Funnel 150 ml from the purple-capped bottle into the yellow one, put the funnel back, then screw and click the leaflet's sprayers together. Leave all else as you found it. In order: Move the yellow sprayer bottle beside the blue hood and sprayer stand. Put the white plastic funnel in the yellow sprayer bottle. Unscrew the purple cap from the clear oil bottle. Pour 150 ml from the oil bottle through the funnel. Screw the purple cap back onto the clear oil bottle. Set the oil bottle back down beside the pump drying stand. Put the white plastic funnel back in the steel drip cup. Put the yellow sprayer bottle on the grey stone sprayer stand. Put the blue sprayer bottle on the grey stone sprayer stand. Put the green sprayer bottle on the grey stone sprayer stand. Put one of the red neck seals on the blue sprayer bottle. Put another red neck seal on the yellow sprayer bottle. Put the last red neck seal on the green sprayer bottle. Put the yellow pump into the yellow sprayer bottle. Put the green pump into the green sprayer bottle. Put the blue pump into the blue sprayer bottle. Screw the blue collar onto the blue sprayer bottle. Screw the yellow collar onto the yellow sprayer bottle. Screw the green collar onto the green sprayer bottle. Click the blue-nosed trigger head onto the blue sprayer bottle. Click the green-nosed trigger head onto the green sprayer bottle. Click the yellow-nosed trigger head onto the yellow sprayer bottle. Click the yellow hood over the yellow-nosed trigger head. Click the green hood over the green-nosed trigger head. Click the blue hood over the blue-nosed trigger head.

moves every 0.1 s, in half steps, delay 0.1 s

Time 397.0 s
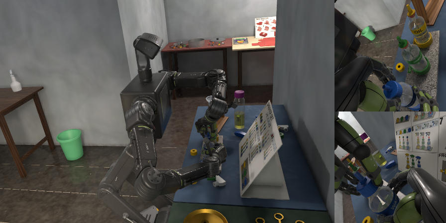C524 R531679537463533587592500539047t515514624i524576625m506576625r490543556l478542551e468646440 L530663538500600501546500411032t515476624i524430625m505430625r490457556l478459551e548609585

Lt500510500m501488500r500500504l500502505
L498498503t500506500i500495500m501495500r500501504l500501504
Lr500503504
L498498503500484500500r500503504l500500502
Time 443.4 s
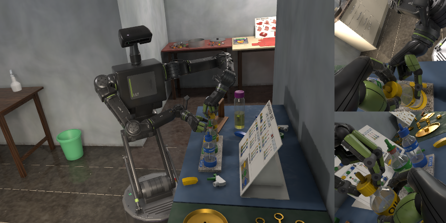C524 R541678596594533490489500401047t515513625i524576625m506576625r490543556l478542551e431672592 L541662595501600500594499533027t516474624i525433625m507431625r490459557l478459551e573610675

L496502499503600499500t501469488m499515494
L496502499503600499500t501470489i497514496
L494502501503602499500
L496502502503604499500e481490419
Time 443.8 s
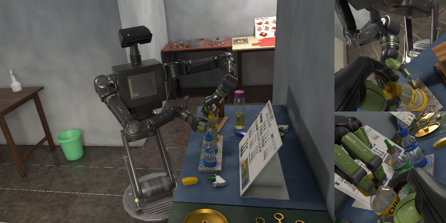C524 R541678596594533489489500401047t515514625i524576625m506576625r490543556l478542551e431672592 L541662595500600500592500461027t516474624i524433625m506431625r490457556l478458551e572606656

L496502502503604499500
L494502501503594499500e479490439
L494502501504576498500
L496502502502552497500i498516495
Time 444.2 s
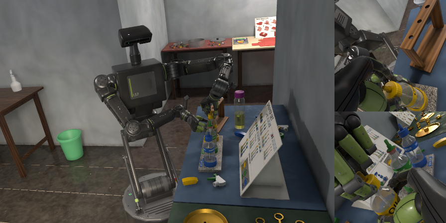C524 R540678596594533490489500401047t515514625i524576625m506576625r490543556l478542551e431671592 L541662595500600500544500410027t516474624i524432625m506431625r490457556l478458551e568604641

L496502502501528498500
hold
hold
L497498501500500500500
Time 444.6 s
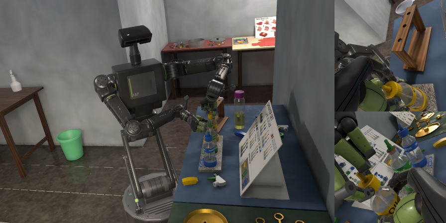C524 R540678596594533490489500401047t515514625i524576625m506576625r490543556l478542551e431672592 L541662595500600500527500404027t516474624i524433625m506431625r490457556l478458551e567603637

hold
hold
hold
L497498501500500500500
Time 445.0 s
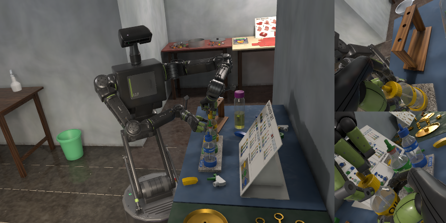C524 R541678596594533490489500401047t515514625i524576625m506576625r490543556l478542551e431672592 L541662594500600500527500404027t516474624i524433625m506431625r490457556l478458551e567603638

hold
hold
hold
Rt501527495m501487497 L496498502t499474491i498513496m500513496
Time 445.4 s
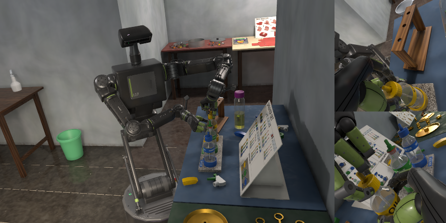C524 R541678596594533490489500401047t515514625i524576625m506576625r490543556l478542551e431671592 L542662594499600500527500404027t516474624i524433625m506431625r490457556l478458551e567603638

Lt499489498i499506499m500505499
Lt500501500i500499500m500499500
Lt500503500i500497500m500498500
Lt500504500i500496500m500496500
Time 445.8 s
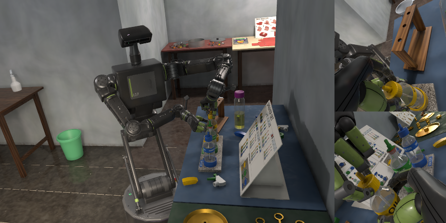C524 R541678596594534490489500401047t515514625i524576625m507576625r490543556l478542551e431672592 L541662594499600500527500404031t516476624i524431626m506430625r490457556l478458551e567603638

Rt501526495i498487498 Lt499512500i499489500m500489500r500500503l500501503
Lt499510500i499489500m500491500r500501504
Lt499506500i499493500m500496500r500502507l501502506
Lt500501500i500499500l501501503
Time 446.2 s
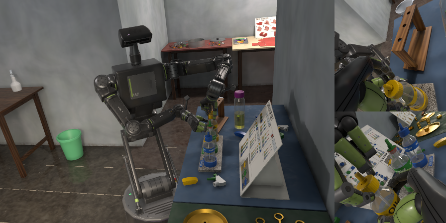C524 R541678596594533490489500401047t515513625i524576625m507576625r490543556l478542551e431671592 L541662594499600500527500404051t515486624i524420626m506420625r490458559l478459553e567603638

Li500502500r500500503l500500503
Rt501524496m499488497 Lr500500502l500500502
L496498502501482498500r500500502
L495498504501456498500
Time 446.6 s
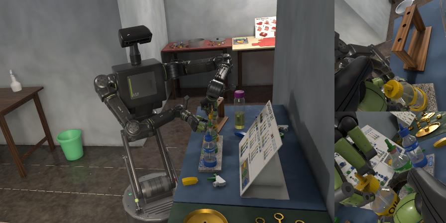C524 R541678596594533490489500401047t515513625i524576625m507576625r490543556l478542551e431671592 L541662594500600500529500404051t515486624i524421626m506421625r490459564l478460558e567603638

Rt502525495i499488498 L497498505501426498500r500500502l501500501
L499498504500402500500e521508558
L499498504498388499500
L498496503498386499500l500501501e521506590
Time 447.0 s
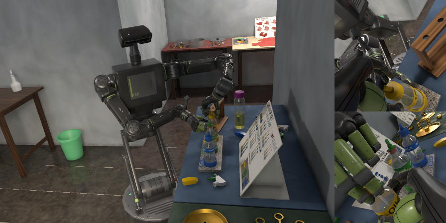C524 R541678596594533490489500401047t515513625i524576625m506576625r490543556l478542551e431671592 L541662595500600501578500438050t515486624i524421626m506421625r490459566l479460559e570605645

L499496502497386501500
L497498501497386501500
L499498502498384499500
L499496502498386499500
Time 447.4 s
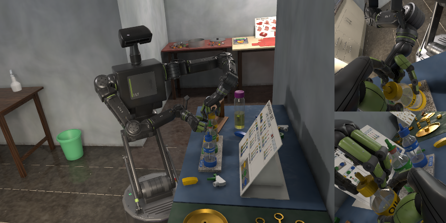C524 R541678596594533490489500401047t515514625i524576625m506576625r490543556l478542551e431672592 L541662595500600502598499518050t515486624i524421626m506421625r490459566l478461560e573608665

L496496502497392501500
L494496501497402501500
L494496501498410499500
L496496499498414499500
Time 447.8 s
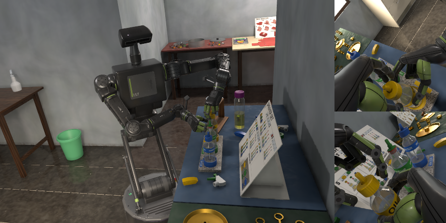C524 R541678596594533490489500401047t515514625i524576625m506576625r490543556l478542551e431672592 L541662595500600502557499582050t515486624i524421626m506421625r490459566l478461560e572613684

L496496502498414499500
L496496502498422499500
L496496499498434499500
L497498498498456499500
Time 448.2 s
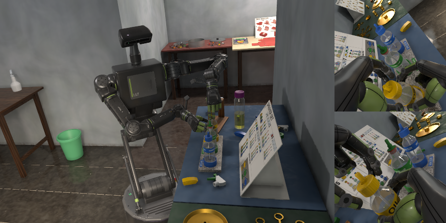C524 R541678596594533490489500401047t515514625i524576625m506576625r490543556l478542551e431672592 L541662596500600501501499600050t515486624i524421626m506421625r490459566l478461560e571615689

L498498499500480500500
hold
hold
Lt500493500i500507500m500507500
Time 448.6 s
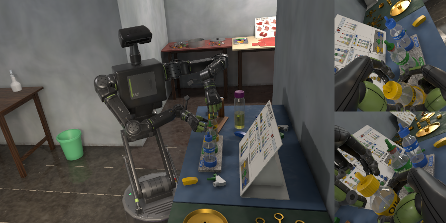C524 R541678596594533490489500401047t515514625i524576625m506576625r490543556l478542551e431672592 L541662595500600501486499599050t515486624i524421626m506421625r490459566l478461560e571614687

L500498500t500488500i500512500m500512500
Lt500488500i500512500m500512500
Lt500491500i500506500m500505500
Lt500501500i500501500
